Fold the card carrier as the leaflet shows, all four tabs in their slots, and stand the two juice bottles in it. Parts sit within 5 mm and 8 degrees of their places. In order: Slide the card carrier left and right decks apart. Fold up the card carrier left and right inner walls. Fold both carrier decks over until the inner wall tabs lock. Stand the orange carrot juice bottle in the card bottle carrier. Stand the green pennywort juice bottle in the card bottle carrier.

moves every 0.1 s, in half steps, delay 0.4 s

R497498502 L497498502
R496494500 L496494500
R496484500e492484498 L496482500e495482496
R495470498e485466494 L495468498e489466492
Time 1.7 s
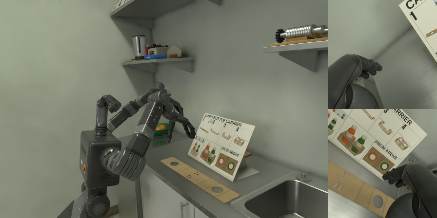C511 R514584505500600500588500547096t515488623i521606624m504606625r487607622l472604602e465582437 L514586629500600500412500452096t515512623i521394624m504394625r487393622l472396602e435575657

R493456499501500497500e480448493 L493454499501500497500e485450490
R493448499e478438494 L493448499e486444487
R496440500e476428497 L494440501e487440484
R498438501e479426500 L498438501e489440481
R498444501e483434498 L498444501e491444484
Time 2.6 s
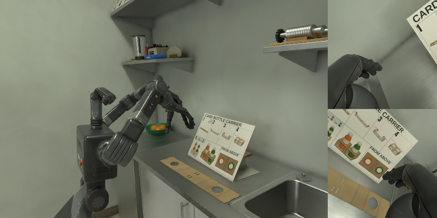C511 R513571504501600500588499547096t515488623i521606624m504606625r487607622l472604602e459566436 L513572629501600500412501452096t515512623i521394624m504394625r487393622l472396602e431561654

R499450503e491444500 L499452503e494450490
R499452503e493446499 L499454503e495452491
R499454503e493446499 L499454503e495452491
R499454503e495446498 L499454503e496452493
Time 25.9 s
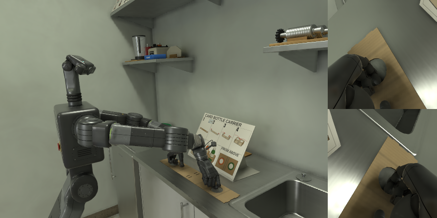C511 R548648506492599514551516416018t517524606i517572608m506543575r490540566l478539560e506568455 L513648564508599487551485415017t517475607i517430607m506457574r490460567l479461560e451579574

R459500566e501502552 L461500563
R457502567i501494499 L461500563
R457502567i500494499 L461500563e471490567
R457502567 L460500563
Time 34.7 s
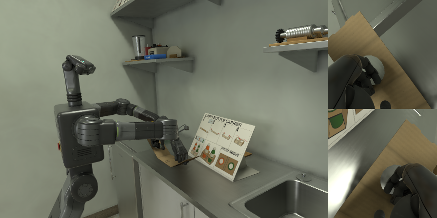C511 R518640559492598515548517414017t517524606i517570607m506543574r490540566l478539560e500571498 L487640613509598485548483414018t517476607i517430608m506457574r490460566l479461560e426564625

hold
hold
R497508499500498500500 L499508498500500500500
R499516494497498499500 L497516502501500502500
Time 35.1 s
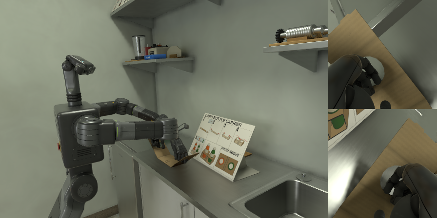C511 R517638560491598517548520415017t517524606i517569607m506543574r490540566l478539560e500570498 L488638612510598483548480414017t517476607i517430608m506457574r490460566l479461560e426563625

R501528490i500495500 L493526508503500501500
R503532489 L493532508503500501500
R503534489500500500500i500496500 L492532507i500505499
R501532490e498512501 L493530504
R500524491 L495522503i500504499
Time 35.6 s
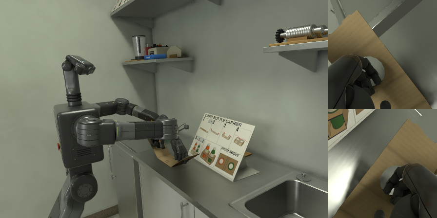C511 R518639559491598516548519414016t517524606i517568607m506543574r490540566l478539560e500571498 L487639613510598484548481414017t517476607i517431607m506457574r490460566l479461560e426564625

R499512494 L496512505
R501502493i500497499 L496502505
R505494488i500498499 L491494509i500502499
R513466474 L486464524498500501500i499500500
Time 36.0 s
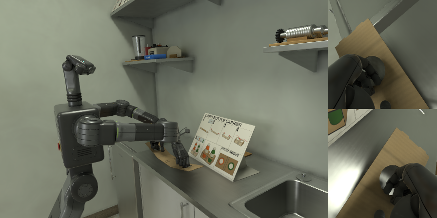C511 R519645557491598515548518414016t517524606i517568608m506543574r490540566l478539560e500573497 L486645615509598485548482414016t517476607i517432607m506457574r490460566l479461560e425566626

R525436454504500503500i500501500 L476436543497500499500i500498500
R538436429509500504500i499503501 L463436569493500495500i500497501
R548458409513500507500e529474392 L449460585489500492500i500497501
R555480397514500508500i500503500e523482384 L444480597484500493500
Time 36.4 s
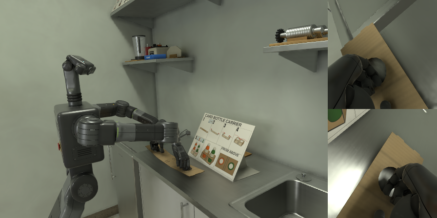C511 R519647556491598516548518414015t517524606i517566607m506543574r490540566l478539560e500574496 L485647616509598485548482414015t517476607i517434607m506457574r490460566l479461560e424567626

R555488401515500510500i500501500e513486388 L446486596484500493500
R545506416517500509500 L453504581483500491500
R531520440516500507500 L466518558485500490500
R514520467510500506500 L482522529
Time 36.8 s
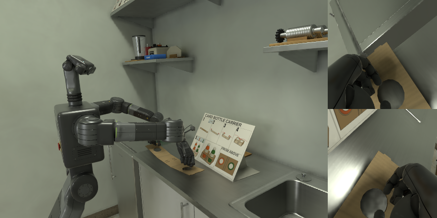C511 R525638547490598519548522415016t517524606i517568608m506543574r490540566l478539560e505568481 L480638626511598482547479415016t517476607i518432607m506457574r490460566l479461560e413562634

hold
R502500499
hold
hold
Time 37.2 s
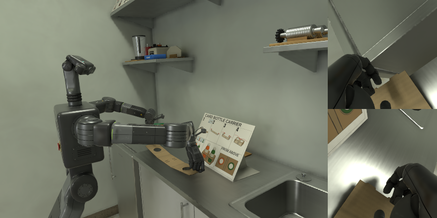C511 R534637530484594529547533418017t517524606i517569608m506543574r490540566l478539560e507568462 L471637642516594471546467418017t517476607i517431608m506457574r490460566l479461560e398562641

hold
hold
hold
L499496498
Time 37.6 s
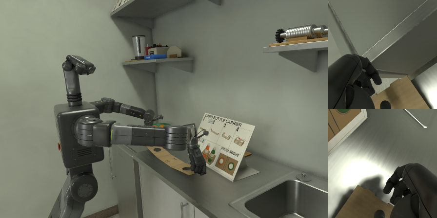C511 R536639528482593532546536419017t517524606i517569608m506543574r490540566l478539560e507568461 L470639645518593469545464418017t517476607i517431608m506457574r490460566l479461560e397563641

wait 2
R496516500499500498500 L498518497
R495532503 L502534495501500502500
R491534512496500497500 L504534486504500503500
R488516520496500497500 L512514477505500502500
R486504524494500497500 L511502475506500503500
R486498519490500494500 L510498476510500506500
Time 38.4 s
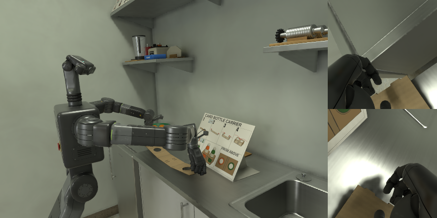C511 R535639528482593532546536419017t517524606i517569608m506543574r490540566l478539560e507569461 L470639644518593469545464418017t517476607i517431608m506457574r490460566l479461560e397563641

R491498512480500488500 L505498484520500512500
R492496507470500482500 L503496489529500516500
R496496505463500479500e493488570 L502496492536500519500
R496496505462500477500 L503496494539500522500
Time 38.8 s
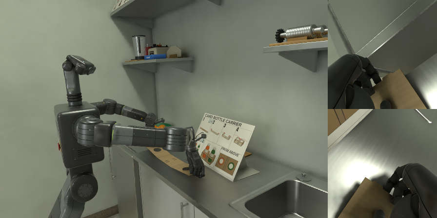C511 R534644531484594529546533418017t517524606i517569608m506543574r490540566l478539560e507571465 L472645641516594471546467417017t517476607i517431608m506457574r490460566l479461560e401565640

R496496505461500478500i500499499 L502496492539500522500i500501499
R494498506461500478500 L502496492539500522500
R494498506461500478500i500498499 L503498489541500521500i499502499
R494500506461500478500 L503500489542500522500t500501501
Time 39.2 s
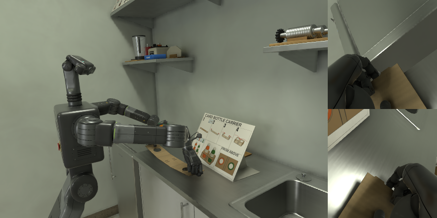C511 R533645532493599512549514414017t517524606i517570608m506543575r490540566l478539560e506571475 L472644640507599487548485414017t517475606i517430608m506457574r490460566l479461560e409564636

R492502507461500478500i500497499 L505500488539500522500
R491500509463500479500t500499501 L505500488537500521500i500503498
R490494515476500486500i500496498 L506494483526500513500t500501501
R486488517 L509486479510500506500i500504498
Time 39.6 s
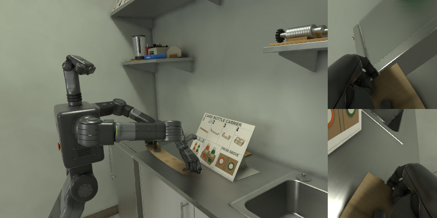C511 R533644533507599488549486414017t517525606i517571608m506543575r490540566l478539560e503571489 L472644640494599512548514414017t517475606i517429608m506457574r490460566l479461560e420565630

R489488513i501496498 L506486483
Ri501495498 Li500505498
hold
Rm500501500 Li500506498
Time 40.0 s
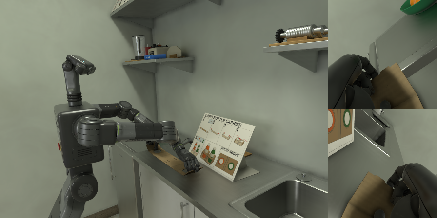C511 R533644533518593468546463419018t517524606i517571608m506543575r490540566l478539560e497575501 L473644640482593532545537419018t517476606i517429608m506457574r490460566l479461560e429569621

Ri501494498
R494496506504498503500i501494497 L503496489496500497500t500499499
R488490516509498504500i501494497 L507490480493500495500i501506497m500499501
R483486523514498508500m500500501 L512486473487500493500
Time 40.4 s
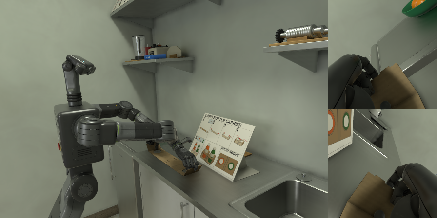C511 R531643535519592466545461420018t517524607i517571608m506543574r490540566l478539560e496575503 L474642638481592534545539420019t517476607i517429608m506457574r490460566l479461560e430568621

R481484527517500509500i501493497m500500502e503482501 L515484469483500491500i501507497
R482486530523500512500 L517486468480502488500m499499502
R486488533528500514500 L520488470473502485500
R492492532533500518500 L523490476467500482500
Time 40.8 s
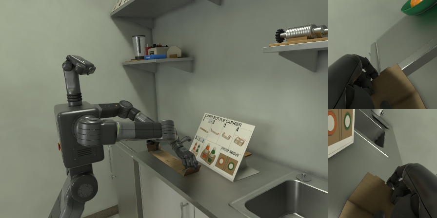C511 R530642537518593469546464419018t517524607i517571608m506544573r490540566l478539560e497574503 L475642636483593531546536419018t517476606i517429608m506457573r490460566l479461560e430568621

R496494530534500520500i501495497m500501502 L525492479463500479500m500499502
R499496530537500521500i500497498 L526494481463500479500
R499498528538500520500 L524500482463500479500
R503504526538500520500i499500500m500500499 L524504486463500479500i500502499m501500500
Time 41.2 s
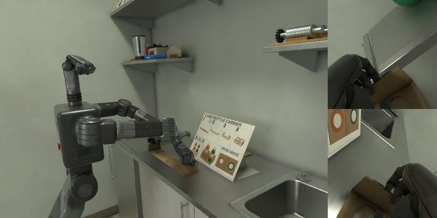C511 R528640542511597480548477415017t517524607i517568607m506543574r490540566l478539560e498571502 L478640631489597520547523415016t517475606i517431608m506457574r490460566l479461560e429565622

R504508523538500520500i499500501e514504463 L524508489463500479500i500501500
R506512519539500522500i499501501 L521510493461500478500i499500500m500501499
R509514516538500520500i499502502 L518514495461500478500i499499501
R510514506537498521500 L511514503463500479500i499498501
